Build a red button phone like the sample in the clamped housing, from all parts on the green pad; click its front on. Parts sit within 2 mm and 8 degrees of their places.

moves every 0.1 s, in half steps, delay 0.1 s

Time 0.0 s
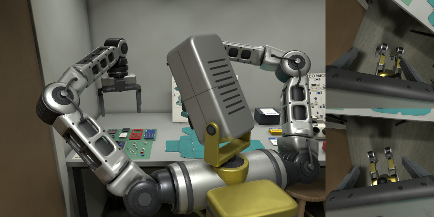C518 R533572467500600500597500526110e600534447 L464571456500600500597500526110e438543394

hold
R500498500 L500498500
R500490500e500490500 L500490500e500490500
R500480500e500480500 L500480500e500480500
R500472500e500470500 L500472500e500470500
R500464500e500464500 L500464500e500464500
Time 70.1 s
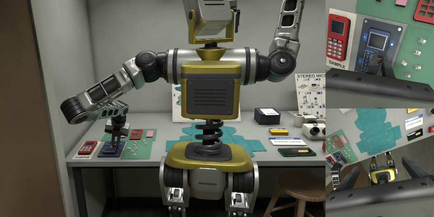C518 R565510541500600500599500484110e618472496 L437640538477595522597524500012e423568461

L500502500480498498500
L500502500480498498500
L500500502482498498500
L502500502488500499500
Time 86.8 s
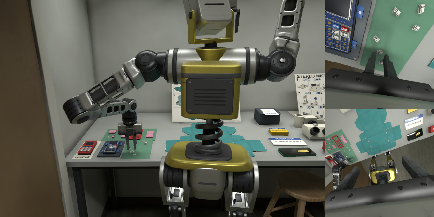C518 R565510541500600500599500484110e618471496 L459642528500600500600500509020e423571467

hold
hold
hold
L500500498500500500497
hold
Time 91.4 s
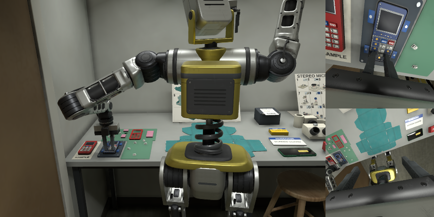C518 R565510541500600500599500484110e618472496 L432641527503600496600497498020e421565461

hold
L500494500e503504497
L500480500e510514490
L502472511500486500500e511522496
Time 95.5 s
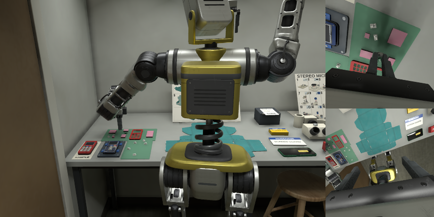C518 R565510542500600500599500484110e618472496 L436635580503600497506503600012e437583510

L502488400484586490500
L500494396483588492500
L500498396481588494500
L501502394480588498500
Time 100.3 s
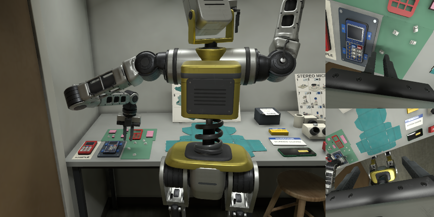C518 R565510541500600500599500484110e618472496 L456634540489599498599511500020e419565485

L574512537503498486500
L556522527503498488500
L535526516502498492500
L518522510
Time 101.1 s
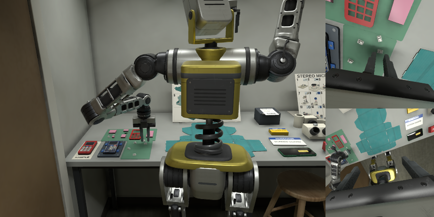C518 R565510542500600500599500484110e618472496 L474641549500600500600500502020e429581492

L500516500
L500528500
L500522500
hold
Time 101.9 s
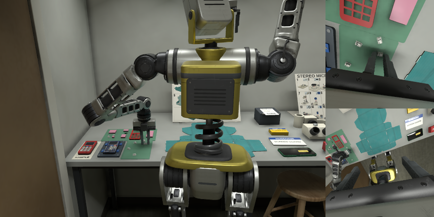C518 R565510541500600500599500484110e618472496 L474645549500600500600500502018e430583492

L500500500500500500497
hold
L500500500500500500497
hold
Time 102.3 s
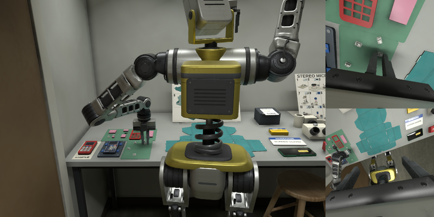C518 R565510541500600500599500484110e618472496 L474645549500600500600500502012e430583492

L500500500500500500497
hold
L500492500
L500480500500500500507
L489464494498500498500
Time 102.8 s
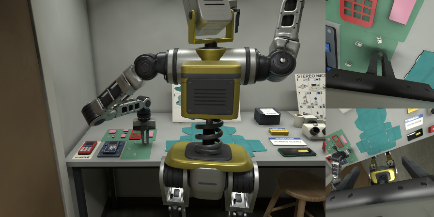C518 R565510542500600500599500484110e618472496 L474643549500600500600500502012e430582492

L473452484493500494500
L447458470487502493500
L424476457486502491500
L409490447484502488500e454420449
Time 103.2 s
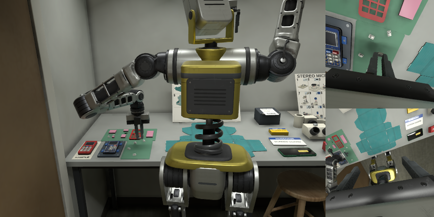C518 R565510542500600500599500484110e618472496 L466635544504600494600496501012e424574489

L405496446484504490500e470440442
L405502446484504490500
L404508444483502492500
L415510449485502493500
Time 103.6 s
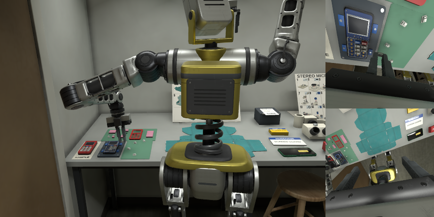C518 R565510541500600500599500484110e618472496 L445634532512598482599487500012e417561477

L437510461487502493500
L460512477489502495500
L480516487
L493512494
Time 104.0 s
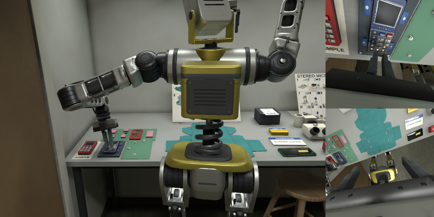C518 R565510542500600500599500484110e618472496 L433637525517595474598482500012e417560471

L498506498
hold
hold
L500508500
L500514500
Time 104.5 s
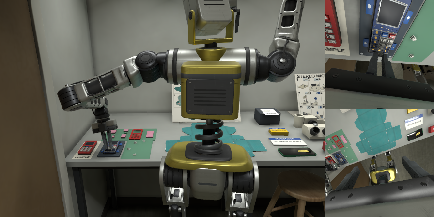C518 R565510542500600500599500484110e618472496 L433638524516595474599483499012e417560472

L500512502
L498506502
hold
L498502502502500500500
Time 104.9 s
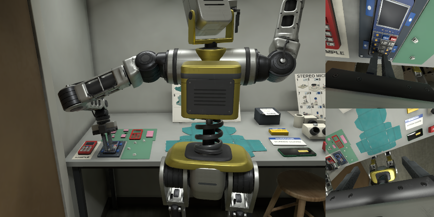C518 R565510542500600500599500484110e618472496 L432640525516595474599483500012e417561472

L498502502507500504500
L500502500512500509500
L500504500520500513500
L500504500522500513500e517516451
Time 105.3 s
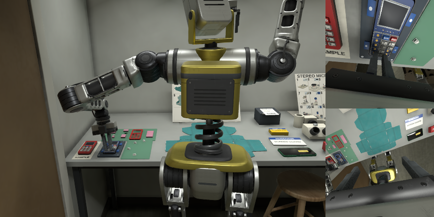C518 R565510541500600500599500484110e618472496 L432641525513597479599486499012e418561469

L500502500522500513500e526528448
L502502498518500512500e528532455
L502500498511500506500
L500500500503500503500
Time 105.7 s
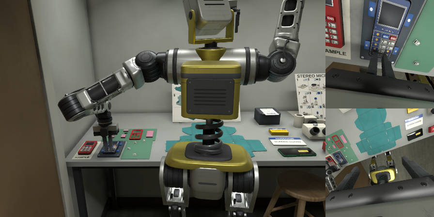C518 R565510541500600500599500484110e618472496 L432641525504600494600496497012e423566459

hold
hold
L500500500500500500510
L500500500500500500508
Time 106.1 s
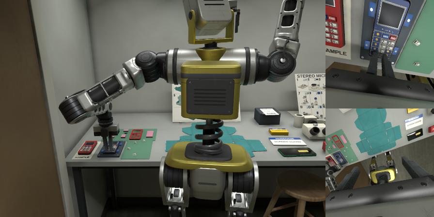C518 R565510542500600500599500484110e618472496 L432641525502600496600498497012e423567458

hold
hold
L500498500
L500488500e510514492
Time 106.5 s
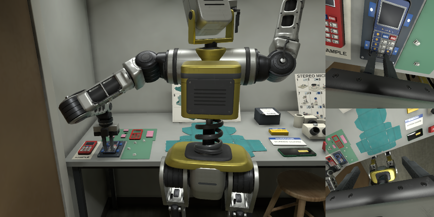C518 R565510541500600500599500484110e618472496 L432641525502600496600498497020e423567458

L504478501e515520489
L514474511500504500500e506512501
L525476526502508500500
L542482544502510500500
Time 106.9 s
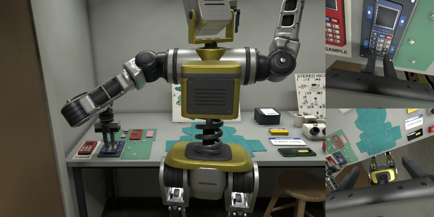C518 R565510541500600500599500484110e618471496 L434636526502600496600498495020e425570457

L555490555502512500500
L562496563502512500500
L564498563504512501500
L562502563504512501500
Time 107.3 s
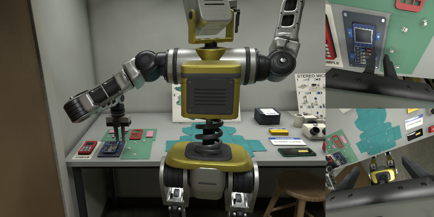C518 R565510542500600500599500484110e618471496 L446635539501600497599499486020e422571470

L560508560504514501500
L548518550502512500500
L535524534502508498500
L520524519502506498500
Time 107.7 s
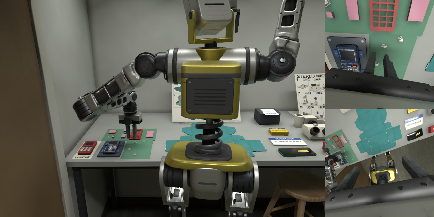C518 R565510542500600500599500484110e618471496 L458637550500600499597500478020e424575486

L508520508
L503512503
hold
hold
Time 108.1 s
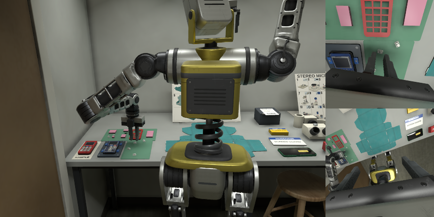C518 R565510541500600500599500484110e618471496 L460641552500600500597500476020e427579488

hold
L500516500500502500500
L500530500
L500522500500502500500
L500506500
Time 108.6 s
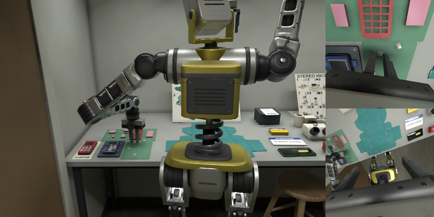C518 R565510542500600500599500484110e618471496 L460645552500600500597500474020e428580488

hold
hold
L500500500500500500497
hold
L500500500500500500497
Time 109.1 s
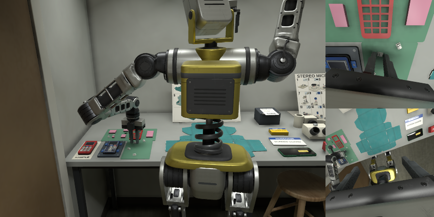C518 R565510542500600500599500484110e618471496 L460645552500600500597500474017e428580488

hold
L500500500500500500497
hold
L500500500500500500497
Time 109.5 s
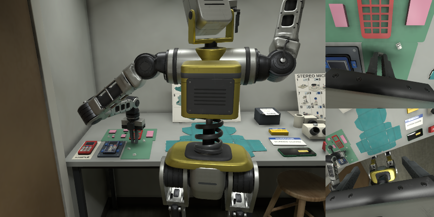C518 R565510541500600500599500484110e618471496 L460645552500600500597500474012e428580488

hold
L500498500
L500486500500500500507
L497472497
L485460484496496507500
L472454469491490514500
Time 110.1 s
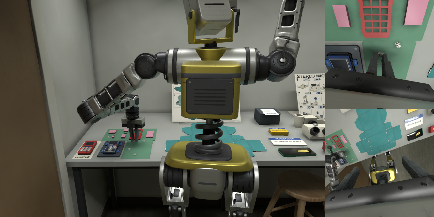C518 R565510542500600500599500484110e618471496 L459642552500600500597500474012e427579488

L452466448486484517500
L437486433483482521500
L430500425483482523500e479466465
L430504427483482521500
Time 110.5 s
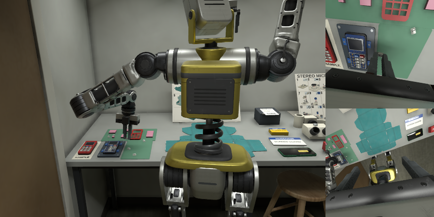C518 R565510542500600500599500484110e618471496 L450635541488599490598510484012e421571484

L445506441484484519500
L462508459484488515500
L480512479490494508500
L490512492497498503500
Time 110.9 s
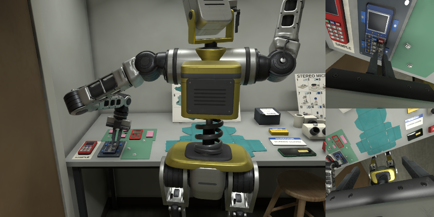C518 R565510541500600500599500484110e618472496 L438636528477594477597523493012e419566479

L497508497
hold
hold
hold
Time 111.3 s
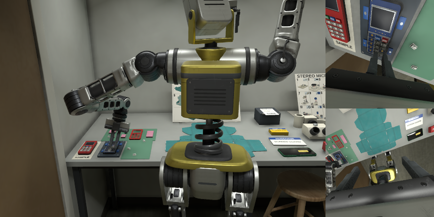C518 R565510541500600500599500484110e618472496 L437638527475594475597524494012e419567479

L502506500
L502512500
L500512500500498500500
L498508500
L500504502
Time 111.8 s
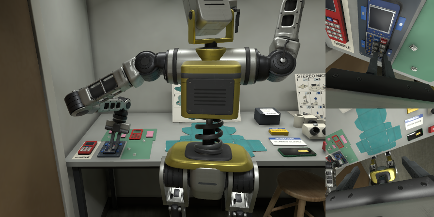C518 R565510542500600500599500484110e618472496 L437640527475594475597524494012e420568479

L502502502
L502502502506502499500
L502502502515502497500
L500502500519502496500
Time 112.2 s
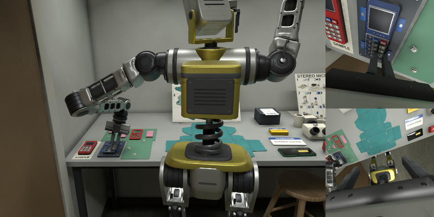C518 R565510542500600500599500484110e618472496 L437640528475594477597524494012e420568478

L500502500521502496500
L500500498521502498500
L498500498517502498500
L500500498509502498500
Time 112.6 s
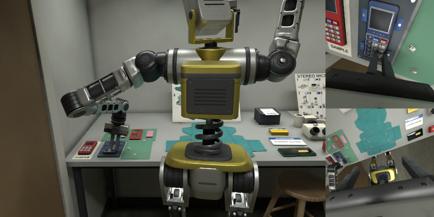C518 R565510541500600500599500484110e618472496 L437641527478597492597522497012e420566470

hold
hold
hold
hold
L500500498502500500510
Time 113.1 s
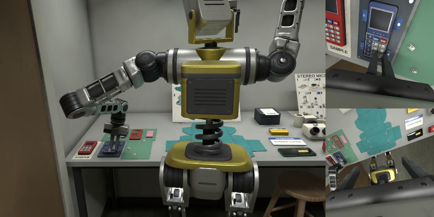C518 R565510542500600500599500484110e618472496 L437641527478598496598521497012e420566467

L500500500502500500508
hold
hold
L500494500
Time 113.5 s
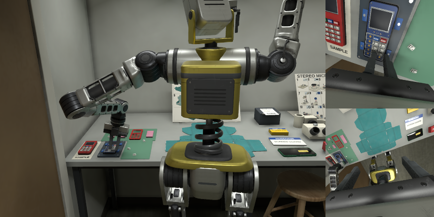C518 R565510541500600500599500484110e618472496 L437641527478598497598522497020e420566466

L500482500
L498476508498496498500
L496476526499488496500
L490482553502482492500
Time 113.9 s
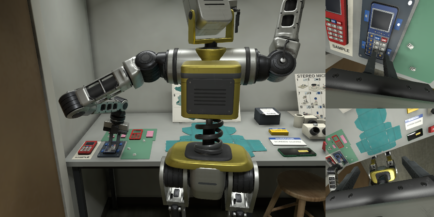C518 R565510541500600500599500484110e618472496 L437637529479598496598520499020e420565468

L485488577502478490500
L482490590504476491500
L481492594504474491500
L481498594505474489500
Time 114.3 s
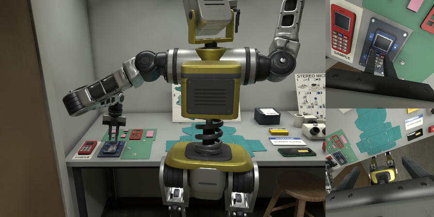C518 R565510542500600500599500484110e618472496 L434634543486599495598515514020e419567478

L481500596506476489500
L483504597506476491500
L483508597506474491500
L485514585506476491500
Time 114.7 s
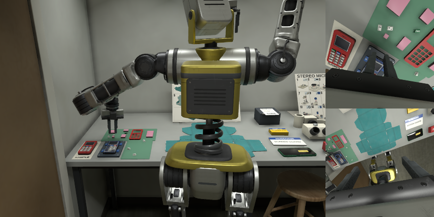C518 R565510541500600500599500484110e618471496 L430634564494600496594507533020e424572495

L488524563508480493500
L493528539507486497500
L498524518
L500516508
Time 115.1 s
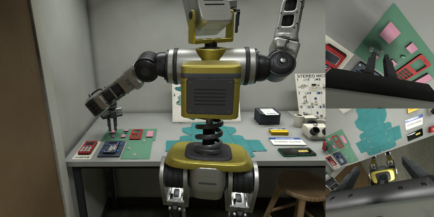C518 R565510542500600500599500484110e618471496 L427639578500600500588500548020e431578507

L500508502
hold
hold
hold
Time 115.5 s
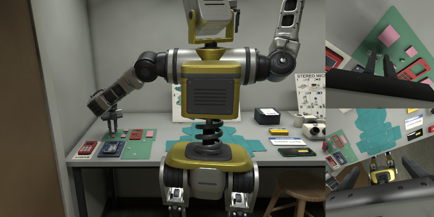C518 R565510541500600500599500484110e618472496 L427641579500600500588500547020e432578507

L500516500500502500500
L500530500500504500500
L500524500
hold
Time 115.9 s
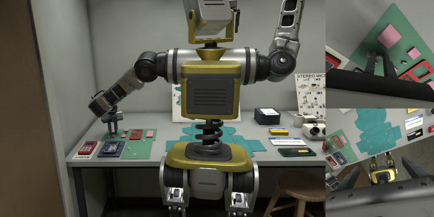C518 R565510542500600500599500484110e618472496 L427645579500600500589500546020e433579508

hold
hold
L500500500500500500497
hold
L500500500500500500497
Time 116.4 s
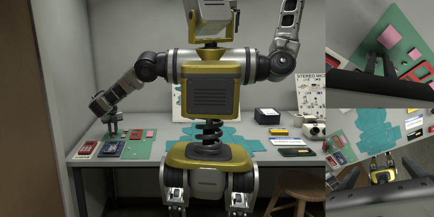C518 R565510542500600500599500484110e618472496 L427645579500600500589500546017e433579508

hold
L500500500500500500497
hold
L500500500500500500497
hold
L500492500
L500480500
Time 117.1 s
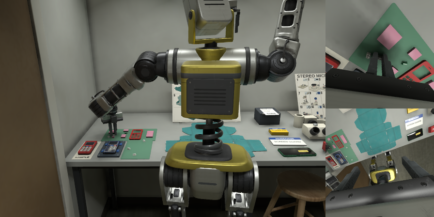C518 R565510541500600500599500484110e618472496 L427645579500600500589500546012e433579508

L500466490502504498500
L500454471507510495500
L501458449511516496500
L502476433511520494500e469490409
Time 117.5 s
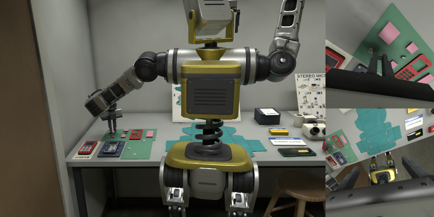C518 R565510542500600500599500484110e618472496 L427637575501600504591497541012e426575498

L505490421512522492500e492518396
L503496411514524491500e507524385
L501498404516524491500e512512380
L501500402514524491500e518504383
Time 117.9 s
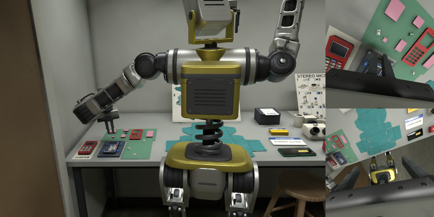C518 R565510542500600500599500484110e618472496 L428634560507599513596490526012e425578480

L501504404512524490500
L500508406512524490500
L501510410512524490500
L501510431512520490500
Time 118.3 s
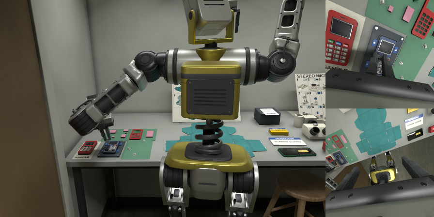C518 R565510542500600500599500484110e618472496 L428634539517596521598481507012e431578456

L502510455508516492500
L501514476503508497500
L500514490
L501510496
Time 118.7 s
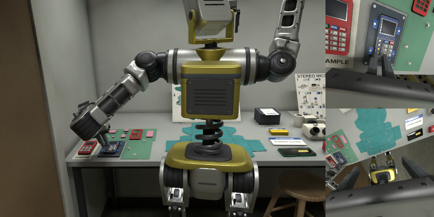C518 R565510541500600500599500484110e618472496 L428637528525594525597476494012e436577445

hold
L500500500
hold
L500502500
L500508500
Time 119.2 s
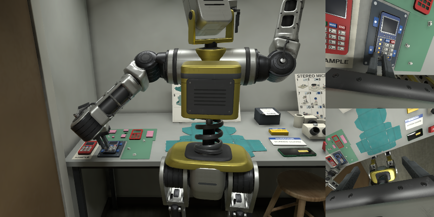C518 R565510541500600500599500484110e618472496 L428638527524594525597476494012e437577445

L500512500
L500510500
L500506500
hold
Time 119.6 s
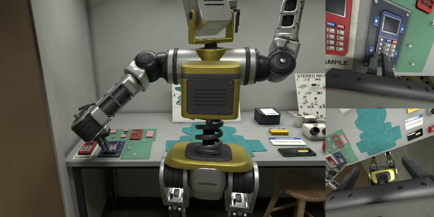C518 R565510541500600500599500484110e618472496 L428640527524594525597476494012e437578445

L500502498498502500500
L500502498492502500500
L500502500485502503500
L500500500481502504500
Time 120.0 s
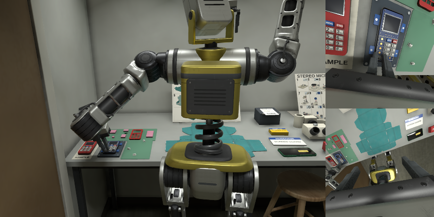C518 R565510541500600500599500484110e618472496 L428640527524595521597476494012e436577446

L500502500479502504500
L500502502479502504500
L500500502483502502500
L498500502
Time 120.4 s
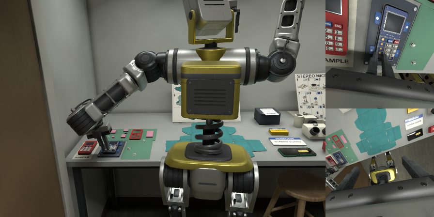C518 R565510541500600500599500484110e618472496 L428641527522597506598478496012e431575453

hold
L498500500500500500500
L500500500
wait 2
L500500500500500500508
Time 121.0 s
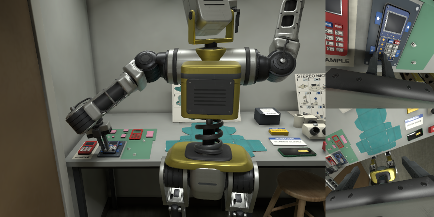C518 R565510542500600500599500484110e618472496 L428641527522598504598478497012e429575455

hold
hold
hold
L500496500
L500484500
